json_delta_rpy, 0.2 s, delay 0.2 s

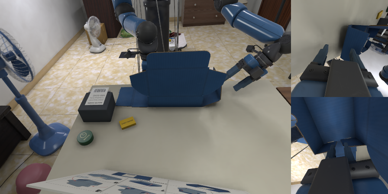R 506 -42 881, 1 0 -100, 100 -8 1, 30. L 521 299 874, -3 -66 -75, -3 -75 66, 70. Base. Camera 1109 -7 1323, -75 -8 -65, -4 100 -8

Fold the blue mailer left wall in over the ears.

{"right": {"position": {"x": -0.1, "y": 0.4, "z": -0.2}, "grip": 0.35}, "left": {"position": {"x": -1.2, "y": -26.8, "z": -6.5}, "rotation": {"roll": -2.0, "pitch": 0.1, "yaw": 0.0}, "grip": 0.79}}
